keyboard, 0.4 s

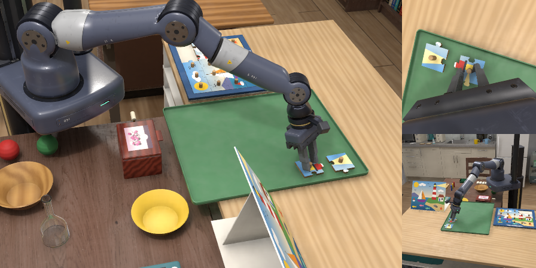R 332 982 1004, 28 93 -24, -66 1 -75, 30. Base. Camera 1011, 2 66 75, 100 -3 0

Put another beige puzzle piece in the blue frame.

> x28
